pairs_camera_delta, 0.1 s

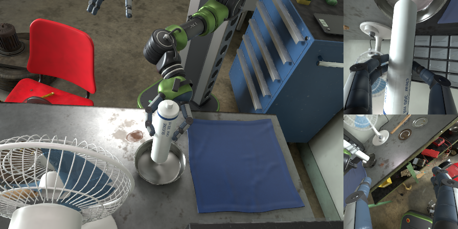R -196 -330 850, -25 97 4, -88 -24 40, 126, tips 0 -75 146, 12 74 147, -12 74 147. L -19 45 668, -24 94 -24, 97 25 -1, 40, tips 0 28 145, 12 -30 146, -12 -28 146. Camera 726, 14 -61 -78

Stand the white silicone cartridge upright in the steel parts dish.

R: position x=+0 y=+0 z=+0 | L: position x=+0 y=+5 z=+6 rotation rx=+0.6 ry=+0.1 rz=+0.0 grip=-15 thumb thumb_x=+0 thumb_y=-26 thumb_z=-10 index index_x=+0 index_y=+23 index_z=-7 middle middle_x=+0 middle_y=+22 middle_z=-7
